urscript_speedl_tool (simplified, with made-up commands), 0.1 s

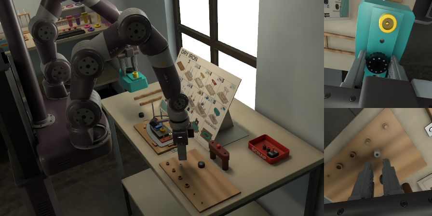R -4 773 985, 1 100 0, 3 0 100, 20. L -204 623 1406, 0 100 0, -89 0 -46, 42. Base. Camera 1664, -5 51 86, 100 10 0

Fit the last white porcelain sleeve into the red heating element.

right: speedl(in_tool([0.001, -0.002, 0.009, -0.01, -0.02, 0.00]), a=5)
right: rq_move(202)
left: speedl(in_tool([0.000, -0.005, 0.002, 0.00, 0.00, 0.00]), a=5)
left: rq_move(170)
set_base([0.000, 0.000, 0.00])
